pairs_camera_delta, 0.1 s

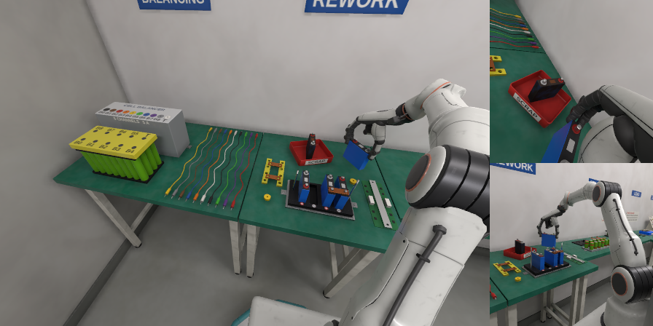R 475 -68 795, 1 74 67, -35 -63 70, 94, tips 22 3 177, 34 119 178, 9 119 178, -14 60 80, -31 60 72. Base. Camera 626, 0 -74 -67

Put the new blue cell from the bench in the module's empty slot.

position x=-34 y=-8 z=-42 rotation rx=+0.0 ry=+4.4 rz=+4.0 grip=-15 thumb thumb_x=+1 thumb_y=+33 thumb_z=-2 index index_x=-1 index_y=-16 index_z=-1 middle middle_x=-1 middle_y=-17 middle_z=-3 ring ring_x=-1 ring_y=+1 ring_z=-1 little little_x=+1 little_y=+0 little_z=+0 | base forward=+0 left=+0 turn_left=+0.0
